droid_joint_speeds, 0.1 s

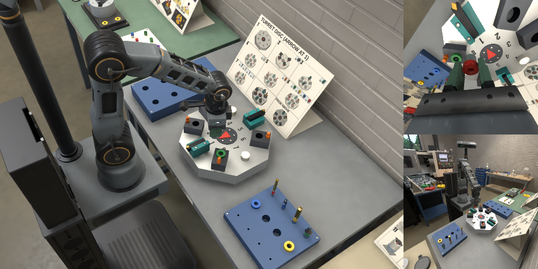R joints 13 0 128 0 52 14, 374 -76 196, 0 -1 -100, 46 89 0, 30. Torso joints 527. Base. Camera -91 -718 1153, 34 52 -78, 85 -52 2

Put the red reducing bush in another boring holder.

[-0.73, -0.14, 0.07, 0.02, 0.07, 0.96, 1.00, 0.000, 0.000, 0.000, 0.00]
